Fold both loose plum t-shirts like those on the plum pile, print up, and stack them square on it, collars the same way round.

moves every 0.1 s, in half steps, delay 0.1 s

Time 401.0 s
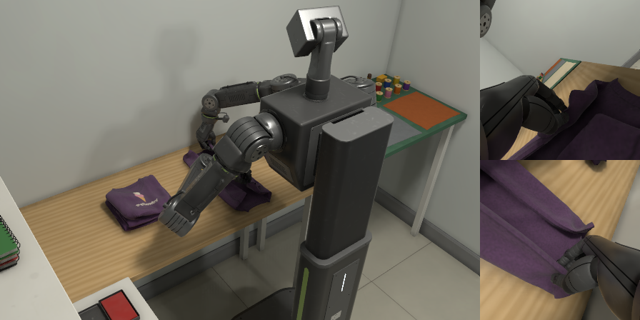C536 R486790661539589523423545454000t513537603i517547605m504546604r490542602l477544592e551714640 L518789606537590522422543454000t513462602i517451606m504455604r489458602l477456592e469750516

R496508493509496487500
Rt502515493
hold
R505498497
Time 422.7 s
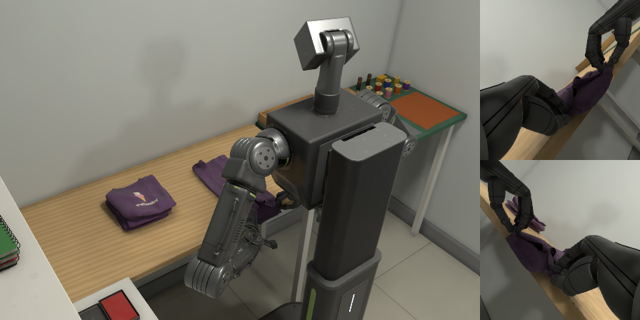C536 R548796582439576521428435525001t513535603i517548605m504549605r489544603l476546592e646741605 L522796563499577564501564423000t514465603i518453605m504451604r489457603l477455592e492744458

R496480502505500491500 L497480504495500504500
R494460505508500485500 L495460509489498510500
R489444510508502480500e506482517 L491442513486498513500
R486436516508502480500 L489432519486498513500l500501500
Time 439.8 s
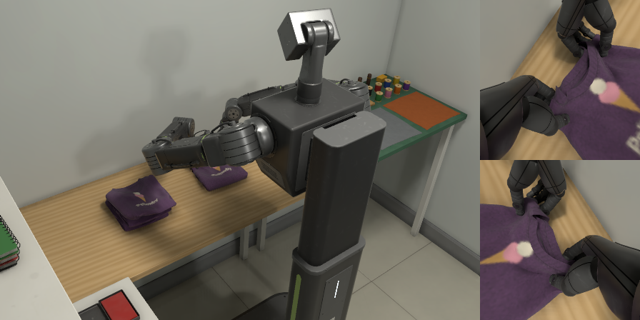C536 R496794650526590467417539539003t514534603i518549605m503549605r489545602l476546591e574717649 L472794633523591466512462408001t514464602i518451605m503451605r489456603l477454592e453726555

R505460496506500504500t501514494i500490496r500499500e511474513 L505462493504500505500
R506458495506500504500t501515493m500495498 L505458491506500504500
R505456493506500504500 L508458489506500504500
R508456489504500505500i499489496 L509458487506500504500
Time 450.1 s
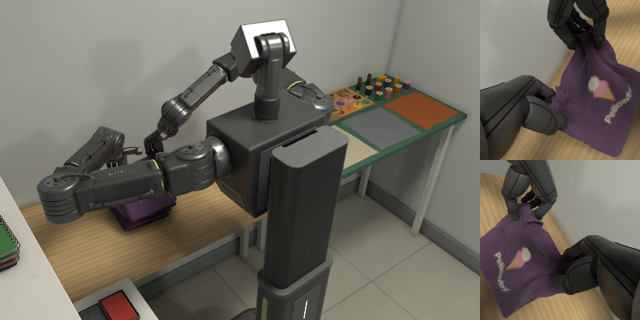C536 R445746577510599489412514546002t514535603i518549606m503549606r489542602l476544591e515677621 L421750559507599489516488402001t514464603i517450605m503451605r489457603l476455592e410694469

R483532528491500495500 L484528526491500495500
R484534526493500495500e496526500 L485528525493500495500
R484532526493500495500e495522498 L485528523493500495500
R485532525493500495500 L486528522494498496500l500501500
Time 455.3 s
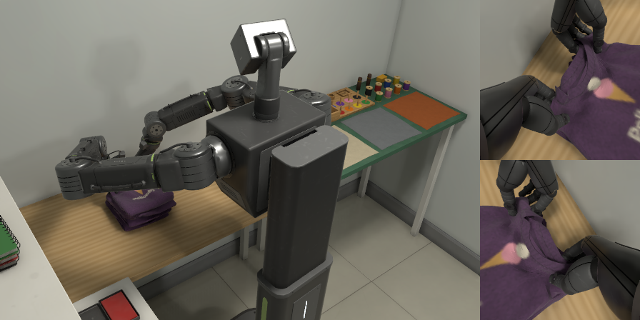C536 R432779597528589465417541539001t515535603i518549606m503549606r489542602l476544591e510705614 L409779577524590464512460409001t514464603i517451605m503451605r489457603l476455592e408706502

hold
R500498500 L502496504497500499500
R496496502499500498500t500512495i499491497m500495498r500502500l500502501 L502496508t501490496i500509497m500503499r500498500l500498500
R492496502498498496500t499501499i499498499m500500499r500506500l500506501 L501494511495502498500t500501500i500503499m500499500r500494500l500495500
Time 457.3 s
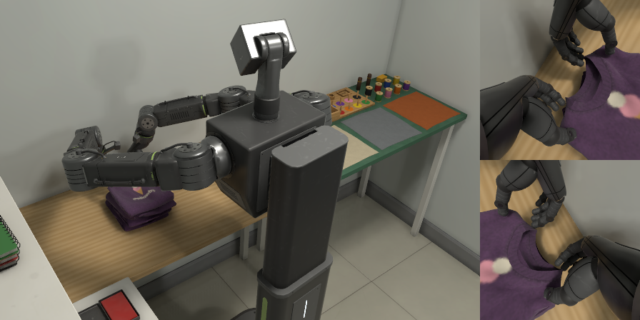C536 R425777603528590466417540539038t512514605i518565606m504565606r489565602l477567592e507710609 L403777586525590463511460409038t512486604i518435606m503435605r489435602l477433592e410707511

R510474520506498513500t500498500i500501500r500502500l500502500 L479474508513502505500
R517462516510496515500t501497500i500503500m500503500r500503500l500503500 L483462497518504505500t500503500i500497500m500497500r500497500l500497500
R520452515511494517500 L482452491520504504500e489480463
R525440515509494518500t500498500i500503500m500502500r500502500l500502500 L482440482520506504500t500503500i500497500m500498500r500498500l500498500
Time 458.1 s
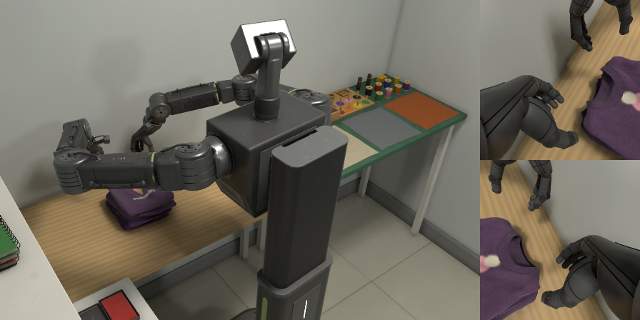C536 R429765609516595475411525538047t513509605i518569606m503569606r489569602l476571592e517704621 L397765586520595477509475404048t512491605i518430606m503431605r489430602l477429592e407702503

L502494499502500499500
hold
hold
hold
hold
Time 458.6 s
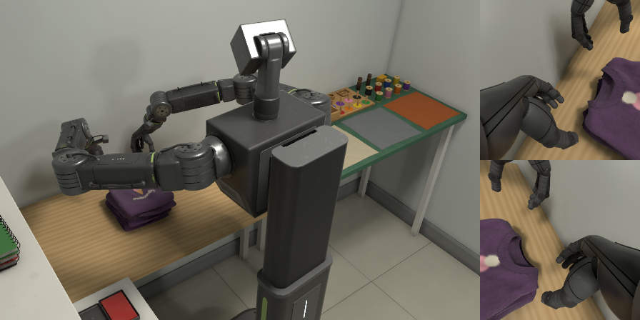C536 R429764609515596475411524538048t513509605i518570606m503569606r489570602l476571592e518703622 L396763585520596478509476403048t512491605i518430606m503430605r489430602l477428592e407702501

Lt504498500i500497500
Lt526485499i501484498m500491501r500496500l500499500
R504498498 Lt543465489i502469491m500471499r499487500l498493498
Lt543447474i503460483m500454490r498469495l495486495
Lt519439462i503469483m501457486r497457483l491475485
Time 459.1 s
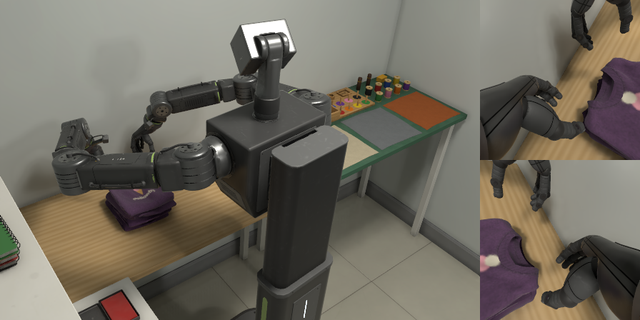C536 R429763609515596475411524538048t513509605i518570606m503569606r489570602l476571592e518703622 L396763585520596479509476403049t535480604i519416604m503421607r489426602l476427591e407702501

Lt493449465i502482487m501467480r497463480l492475482
Lt489472479i501492493
Lt488487492i501494494m500493493r499491492
Lt494496498i501495495m500498497r500497498l499498497
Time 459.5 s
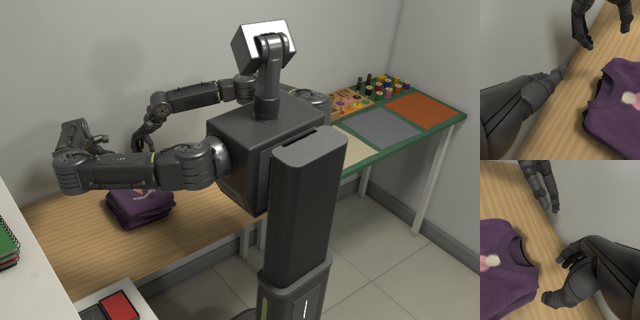C536 R429763609515596475411524538048t513509605i518570606m503569606r489570602l476571592e518703622 L397763585520596479509476403025t553417564i522384586m504373588r486381585l467399574e407702501

Rt504502500i500503500m500501500 Lr500499499
Rt525515499i501515498m500510501r500504500l500501499
Rt543535488i503532491m500529499r499513500l498507498
Rt543553474i504540483m500546490r498531495l495516493
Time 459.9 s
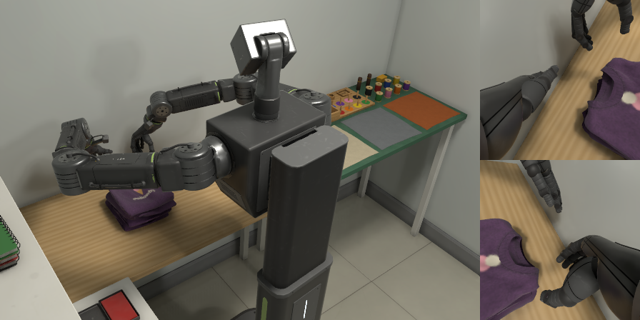C536 R429763609515596475411524538048t519511605i518574606m503571606r489571602l476571592e518703622 L397763585520596479509476403025t547413562i522379582m504372586r485379582l467397572e407702501

Rt519561462i503532483m500548481r496543484l492523488
Rt491551466i502518487m500533481r497537481l493522485
Rt484530479i501508493r498521485l495517485
Rt489512492i501505495m500503496r499509492l497510490
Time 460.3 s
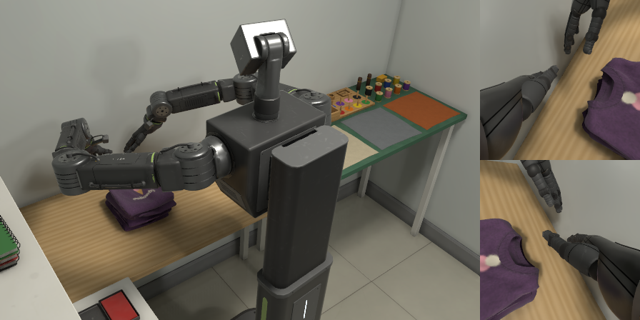C536 R429763609515596475411524538032t559574571i522614588m503624591r486613590l469593581e518703622 L396763585520596479509476403025t547413562i522379582m504372585r485379582l466397571e407702501

Rt495504497i501505495m500503497
R510500497497506504500 L503500492503494496500
R522504494492514511500t498501500m500501499r500501499 L503502479505486488500
R535506490486522516500i500501498r500500499 L504504467511478481500
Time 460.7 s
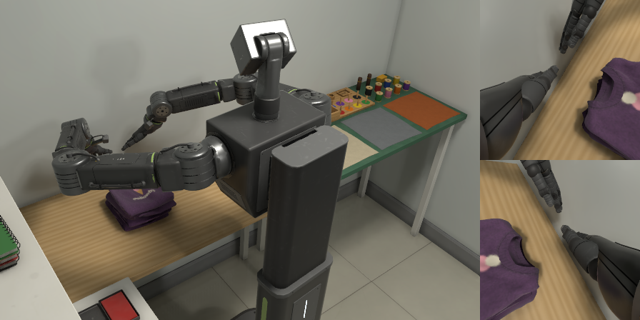C536 R429763609514596475411523538025t547587562i523620582m503629585r485622582l466604571e518703622 L396763585520596479509477403025t547413562i522379582m504372585r485379582l466397571e407702501

R543506488481528520500e557514535 L503506461514472478500
R544506485479530521500e562518532 L505506460515470477500
R541508484479530521500i500501499 L506508462515470475500
R539510483479530521500i500502498 L506508462515470475500
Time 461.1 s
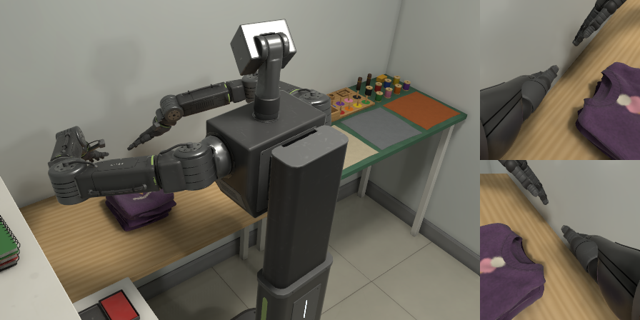C536 R434764607501594466414518548024t547587563i523620583m503629586r485622581l466604571e527706627 L397764580532594488520481404025t547413562i523379582m504372585r485379582l466397571e407703493

R537508484479530521500r500500501 L507510463515470475500
R537510484479530521500i500502498 L508508465515470475500
R535508485479530521500 L509508469515470475500
R531510487479530521500r500499500 L510510471515468475500
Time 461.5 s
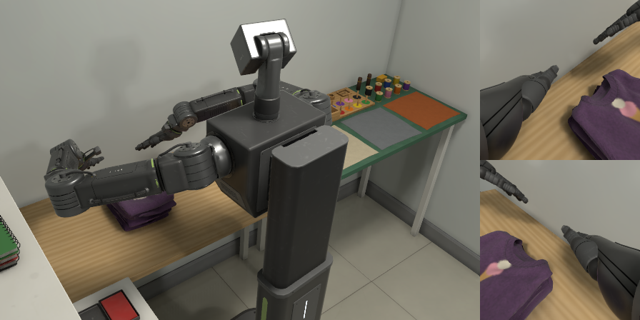C536 R439766604484589458422515560025t546587563i523621581m503629586r485622581l466604571e536711630 L398766575546589502533485407025t547413562i523379581m504372585r485379582l466397571e408705484

R530510488479530521500r500501498 L511510472515468475500
R525512488480530523500r500501499 L513510476515468475500
R523512489480530523500r500501500 L514510478515470475500
R520510490480530523500r500499501 L515510481515470475500
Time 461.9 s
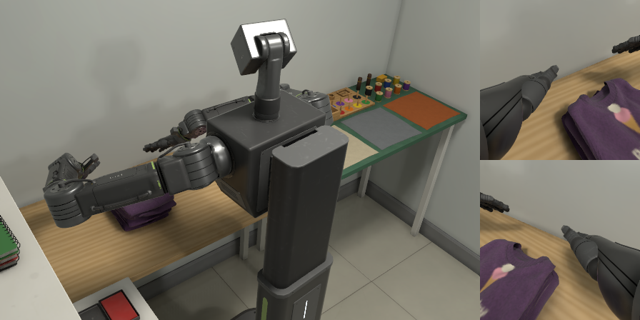C536 R443767602467582453431513571025t546587563i523621581m503629586r485623581l466604571e545719630 L400767571556581517547487413025t547413562i523379581m504372585r485379582l466397571e410706476

R518512491479530521500r500499501 L516510483515470475500
R514512489479532521500 L517512485516468474500
R513512485480532523500e533560468 L518512487516468474500
R510512484480532523500 L519512489516468474500
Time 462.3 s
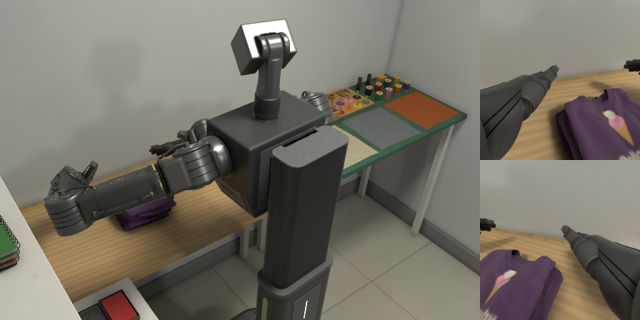C536 R445769600450571451442514580025t546587563i523621581m503629586r485622582l466604571e552728627 L402769569562571533559486420025t547413562i523379581m504372585r485379582l466397571e412707470

R506512481478532524500 L522512491515470472500
R506512479478532524500 L521510492514468473500
R503512479478532524500 L522512494514468473500
R502512477480532523500 L522512494515468475500
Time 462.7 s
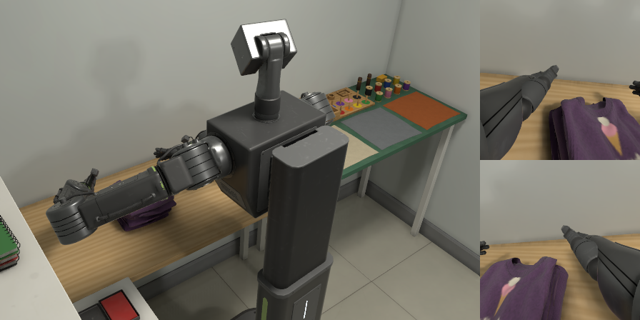C536 R445771598433559454454517587025t546587563i523621581m503629586r485622582l466604571e557738620 L405771568564558550569483430025t547413562i523379581m504372585r485379582l466397571e414709466

R500514478480532523500 L522514496516468474500
R498514479480532523500 L522514494516468474500
R498516481480532523500e508558429 L522514496516468474500
R498516481480532523500e505552428 L520516495515470475500
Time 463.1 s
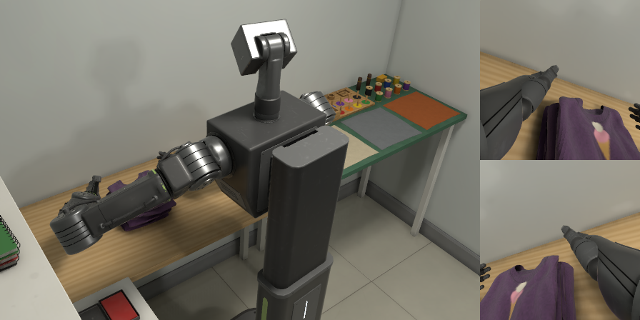C536 R444772595420545461467522592025t546587563i523621581m503629586r485622582l466604571e559748610 L408772568562545565578478441025t547413562i523379581m504372585r485379582l466397571e417714462

R497516484481530520500e503550425 L519516498514472478500
R496518482483526520500e504550411 L520518499512474479500
R497518484485524519500e505550400 L518520500513476480500
R495520485485524519500e504548389 L518520500511476481500
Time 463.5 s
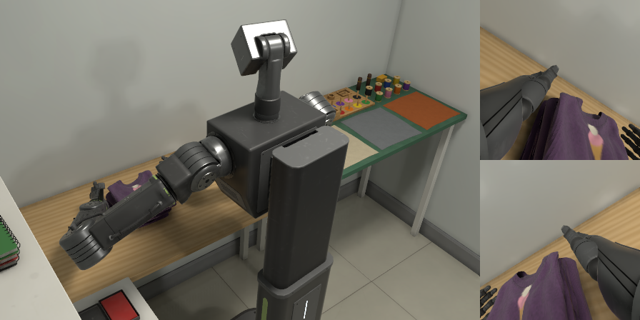C536 R443774593411533469478528594025t546587563i523621581m503629586r485622582l466604571e560756599 L410774568556533576583473451025t547413562i523379581m504372585r485379582l466397571e422722458

R496522487484526517500e499540389 L519522502511476481500
R497520488486522513500 L516518501510480484500
L512512501
R502506495 L507506501504492494500
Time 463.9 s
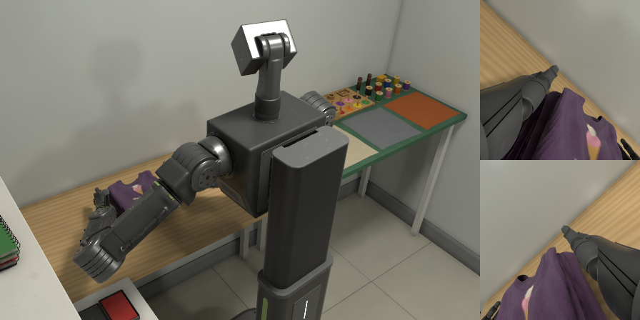C536 R442777591405522479487534593025t546587563i523621581m503629586r485622582l466604571e560763583 L412777568549523584585466460025t547413562i523379581m504372585r485379582l466397571e429730457

R502502499
hold
hold
hold
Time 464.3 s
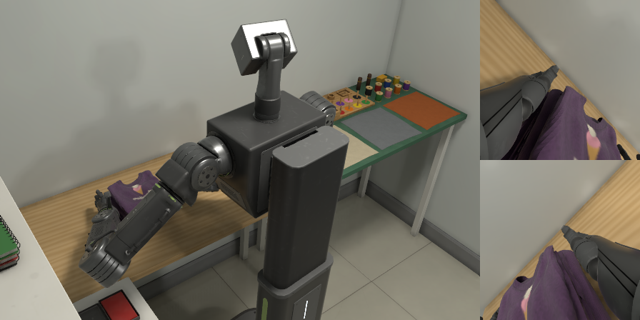C536 R441779590403519483491536593025t546587563i523621581m503629586r485622582l466604571e560764580 L413778569546519587586464463025t547413562i523379581m504372585r485379582l466397571e431733456

R501498497 L504498500
R497498495 L506498504
R492498493 L509498505
R491498491 L512498505
R488496490501500502500 L512498505
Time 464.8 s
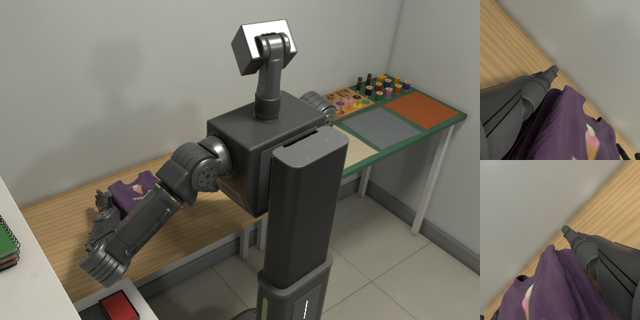C536 R440778589403519483491536593025t546587563i523621581m503629586r485622582l466604571e560764579 L414778569546519587586464463025t547413562i523379581m504372585r485379582l466397571e431733456

R490498489 L512498507
R490498489 L512498507
R490498489 L512498507
R488498490 L512498505
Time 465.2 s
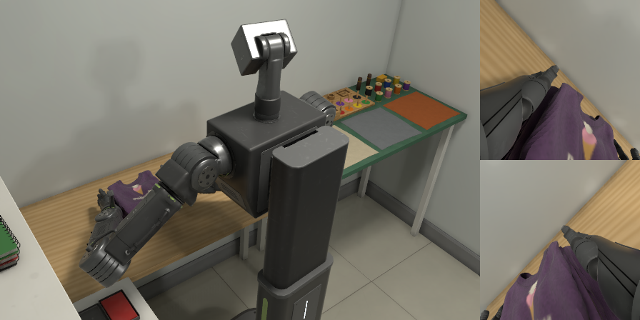C536 R438778588403519483490536593025t546587563i523621581m503629586r485622582l466604571e558764577 L415778570546519587586464463025t547413562i523379581m504372585r485379582l466397571e431733457

R489498492 L512498505
R489498492 L512498505
R491498491 L512498505
R490498489 L510498506
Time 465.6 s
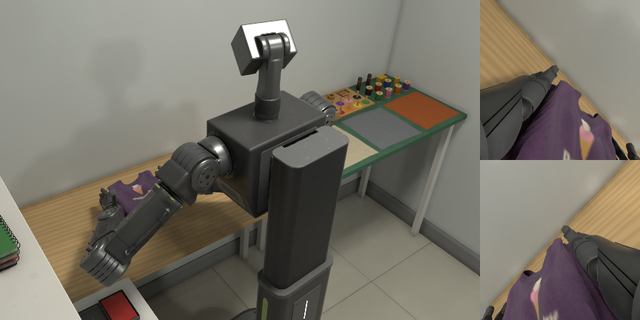C536 R436778586403519483490536593025t546587563i523621581m503629586r485622582l466604571e555764576 L417778571546519587586464463025t547413562i523379581m504372585r485379582l466397571e431733457

R490498489 L510498506
R491500491 L509498505
R492500493 L509498505
Le493494504
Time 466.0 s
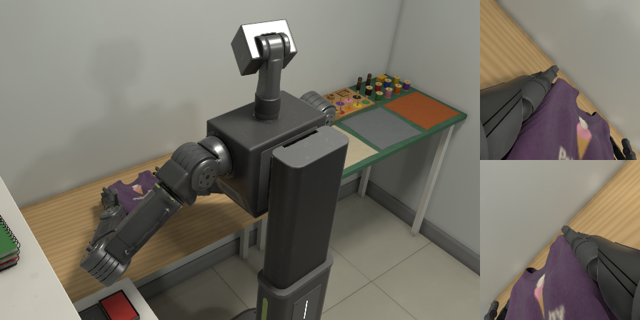C536 R435778585403519483490536593025t546587563i523621581m503629586r485622581l466604571e554764575 L418778572546519587586464463025t547413562i523379581m504372585r485379582l466397571e431734458

R496498495r500499501
R499498498 Lr500501501
hold
hold
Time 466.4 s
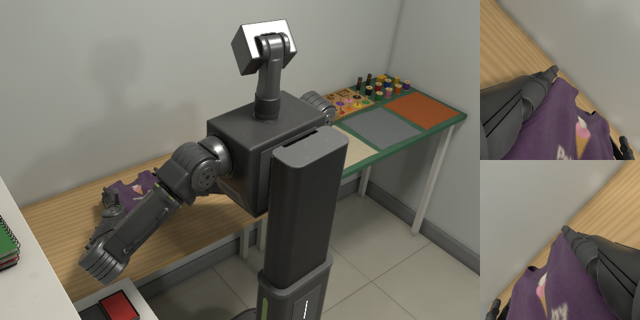C536 R433778584403519483490536593025t546587563i523621581m503629586r485622582l466604571e552764574 L418778572546519587586464463025t547413562i523379581m504372585r485379582l466397571e430733458

Lr500501502
hold
Lr500501501
R505498502 L502498499r500500501
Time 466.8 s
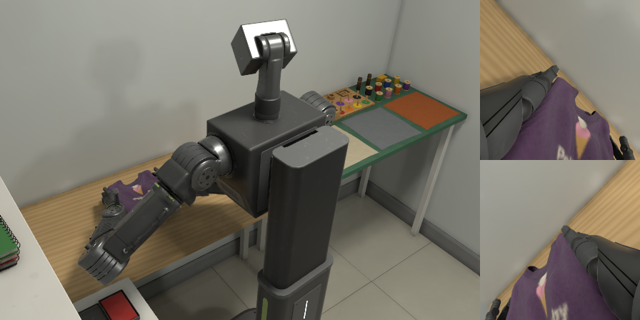C536 R433778584403519483490536593025t546587563i523621581m503629586r485622582l466604571e552764574 L418778572546519587586464463025t547413562i523379581m504372585r485378582l466397571e430733458

R510498506e505500511 L496498495
R517498512e511500514 L489498492501502502500
R523498515e517500516 L483498488
R527496518e521500516 L482498486r500500499
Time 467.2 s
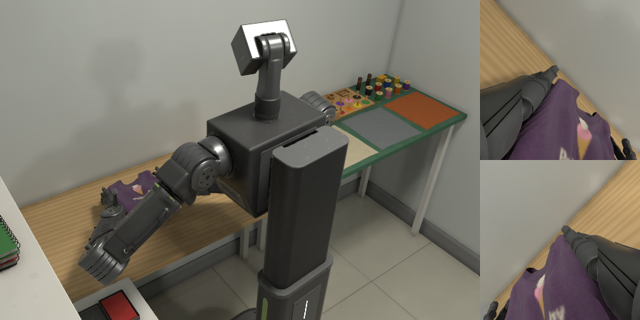C536 R435778586403519483490536593025t546587563i523621581m503629586r485622582l466604571e553764575 L417778572546519587586464463025t547413562i523379581m504372585r485379583l466397571e430733458

R529496519e526498516 L480496483
R532494520e528498517 L480494481
R537488522499502498500e531496523 L478486477497500499500
R540478523e536496523 L477476476
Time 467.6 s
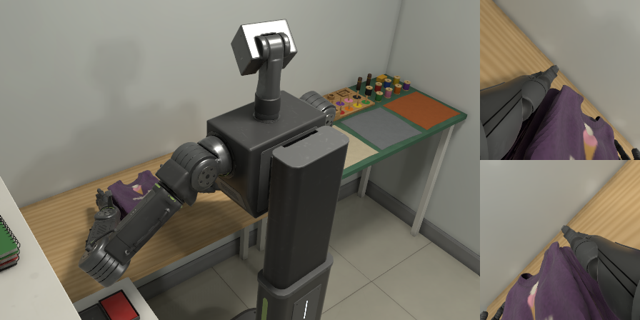C536 R438778588403519483490536593025t546587563i523621581m503629586r485622582l466604571e557764578 L414778569546519587586465462025t547413562i523379581m504372585r485379582l466397571e431733457

R545464525496500497500e539498516 L476462474496500497500
R549452523e541498511 L475452472496500497500
R552444524496500497500 L473446468496500497500
R554442525497500499500 L473442467496500497500
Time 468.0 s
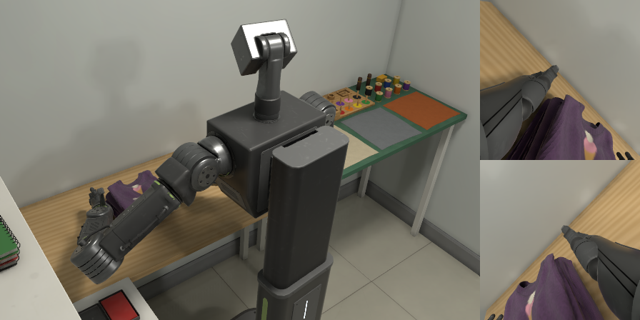C536 R446772592404520483491537592025t546587563i523621581m503629586r485622582l466604571e563763581 L409772565546520586585463463025t547413562i523379581m504372585r485378581l466397571e428726454

R554442525497500499500 L473440467
R556440524497500499500 L474440466
R557438526497500499500e544480541 L474438464497500499500e498446472
R559436525497500499500e544478545 L474436464e501446470
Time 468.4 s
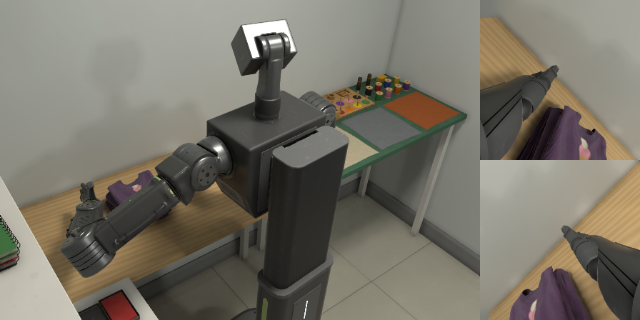C536 R454763596404521483492539592025t546587563i523621581m503629586r485622582l466604571e571762585 L404763559546521586585461464025t547413562i523379581m504372585r485378581l466397571e426716450

R561434526 L473434462496500497500e504446471
R563432525497500499500 L474432461e507446470
R565430524 L474428459e514454469
R559436520497500499500 L478434464499502498500e518466469
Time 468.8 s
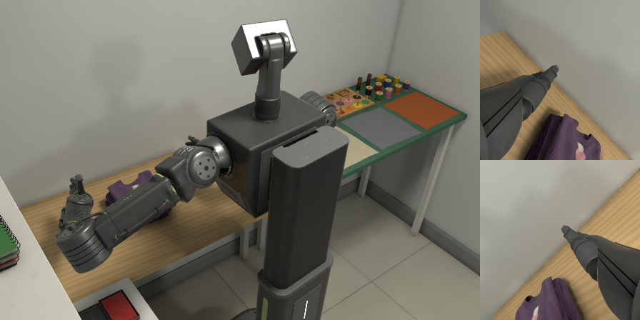C536 R464753600404522483493540591025t546587563i523621581m503629586r485622582l466604571e578758591 L400753553546522586584459465025t547413562i523379581m504372585r485378581l466397571e426707445

R542454513 L485454474e515482480
R523476506 L493474486e508492489
Le505498493
hold
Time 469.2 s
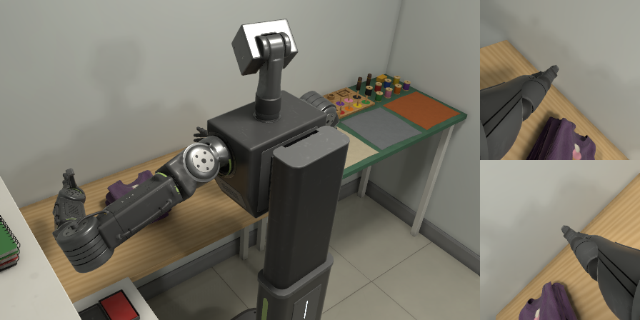C536 R470746602404522482493541591025t546587563i523621581m503629586r485622582l466604571e583754596 L397746549547522585584459464025t547413562i523379581m504372585r485378581l466397571e428703441

hold
hold
Lt501501501i500501501
Lt513512507i499506507m500503504r500501501
Lt519535522i497517515m500515512r501507508l501502503
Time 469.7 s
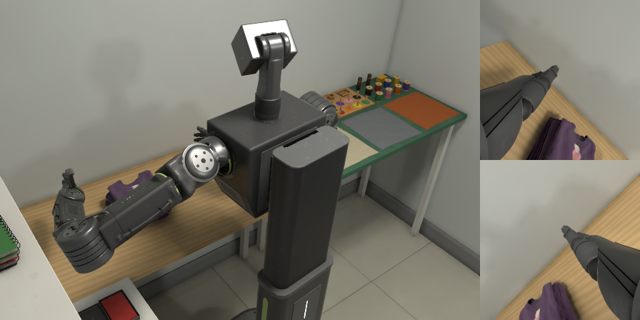C536 R470746602404522482493541591025t546587563i523621581m503629586r485622582l466604571e583754596 L397746549547522585584459464025t547413563i522380582m504372585r485378581l466397571e428703441

Lt506560535i496524518m500523516r502514512l504505506
Lt473576536i496524515m500533515r503523517l507511511
Lt451568523i498516509m499524509r503519512l508512511
Lt459545508i499509505m500516504r502515507l506508507
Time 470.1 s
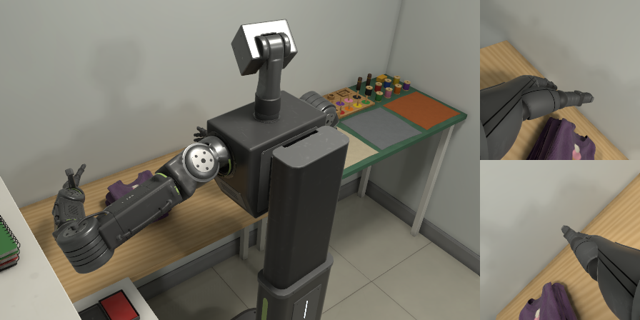C536 R470746602404522482493541591025t546587563i523621581m503629586r485622582l466604571e583754596 L397746549547522585584459464063t549478602i518405601m504400603r488396596l471404579e428703441

Lt476523498r501511504
Lt493510498l502503502
Rt502499500i500500499 Lt494504499m500501500
Rt514488507i499494506m500496504r500499501
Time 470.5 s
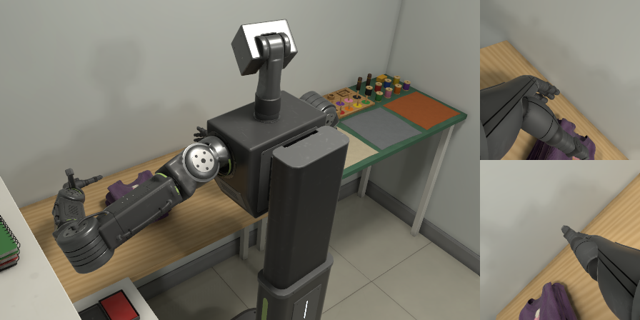C536 R470746602404522482493541591025t546587563i523621581m503629586r485622582l466604571e583754596 L397746549547522585584459464081t516511603i518411604m504410605r489409602l476411585e428703441

Rt519465522i497484515m500485512r501493507l501498503
Rt506440536i496479517m500471517r503485513l504494507 Lt499500500
Rt472423537i497479514m500468515r503479515l507489511
Rt454432523i498482509r503476514l508488511
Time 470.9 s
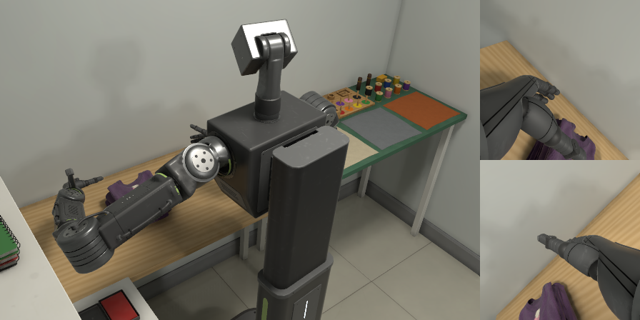C536 R470746602404522482493541591046t563548589i519604597m503609600r487612591l469600576e583754596 L397746549547522585584459464081t513511603i518411604m504410605r489410602l477412585e428703441

Rt459455508i499489505m500487503r502482508l506492507
Rt478477498l503496503
Rt491490498l502497502
Rt493497499
